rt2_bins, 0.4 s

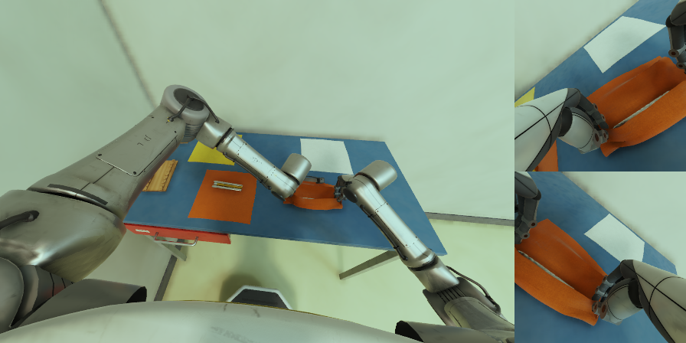R 539 -293 174, -23 0 -97, 97 1 -23, 0, tips 18 45 133, 25 59 135, 6 58 134, -11 54 131. L 542 -90 173, -24 0 -97, -97 -1 24, 0, tips 18 -45 133, 24 -60 135, 6 -59 134, -11 -56 132. Base. Head 6 50. Camera 133 6 796, 64 7 -77, 11 -99 0

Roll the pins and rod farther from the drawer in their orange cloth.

0 140 127 125 128 138 128 255 128 128 128 128 128 128 128 128 128 128 128 128 139 128 126 128 138 129 255 128 128 128 128 128 128 128 128 128 128 128 128 128 128 128 128 128
